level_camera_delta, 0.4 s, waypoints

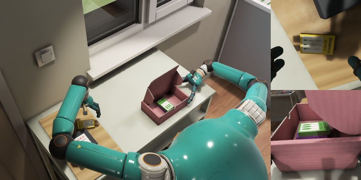R 264 1196 1043, -73 30 -61, -64 0 77, 126, tips 0 -76 144, 12 75 145, -12 74 145. L -216 1147 849, -2 100 4, -98 -1 -20, 106, tips 0 62 146, 12 -61 146, -12 -61 147. Base. Camera 1242, 2 75 66, 100 -2 0

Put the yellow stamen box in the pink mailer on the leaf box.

R500500500500500500492t500523506i500484505m500479505 L498570497500499500501t500500500i500500500m500500500
